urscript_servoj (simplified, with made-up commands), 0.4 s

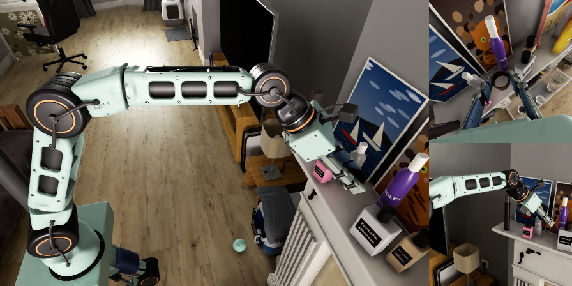R joints -13 21 -23 74 -8 44 -157, 715 -107 119, 65 -29 -70, -41 -91 -1, 44. Torso joints 361. Camera 370 -393 555, 13 71 -69, 98 -20 -3
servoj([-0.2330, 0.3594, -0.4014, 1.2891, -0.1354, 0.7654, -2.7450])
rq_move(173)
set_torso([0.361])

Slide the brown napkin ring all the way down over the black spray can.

servoj([-0.2357, 0.3584, -0.4017, 1.3118, -0.1413, 0.7439, -2.7373])
rq_move(189)
set_torso([0.403])
